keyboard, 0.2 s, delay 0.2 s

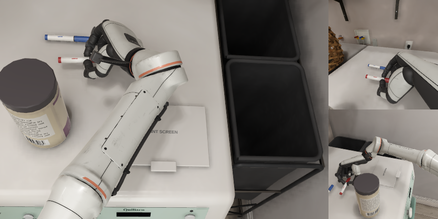R -119 739 504, -60 80 5, -1 -8 100, 0, tips 24 49 155, 26 79 157, 9 63 94, -14 58 84, -30 57 76. Camera 779, 9 89 45, 99 -10 0

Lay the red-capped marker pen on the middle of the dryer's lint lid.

> d12 r5 s11 e2 x1
